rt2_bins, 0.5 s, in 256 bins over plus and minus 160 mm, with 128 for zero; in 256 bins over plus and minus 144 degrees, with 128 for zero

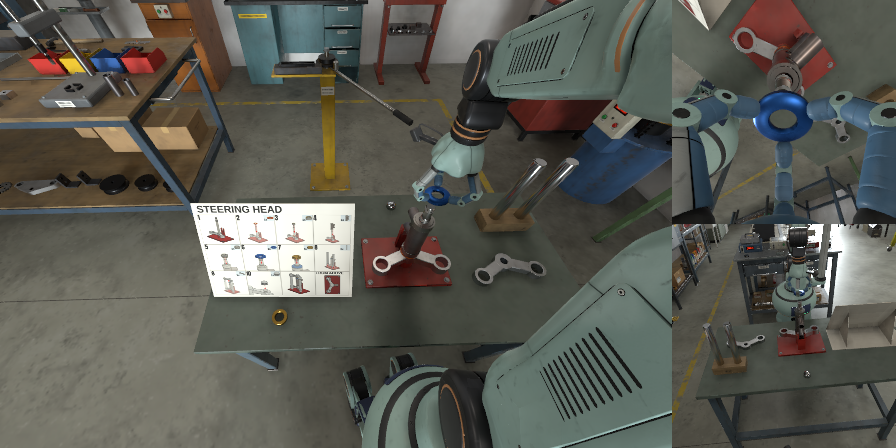R 351 -119 333, 0 0 -100, 8 -100 0, 47, tips 0 -33 135, 27 16 134, -27 15 133. Base. Camera 45 192 734, 57 -14 -81, -24 -97 0

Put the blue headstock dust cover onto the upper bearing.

0 128 129 87 128 128 128 197 128 128 128 128 128 128 128 128 128 128 128 128
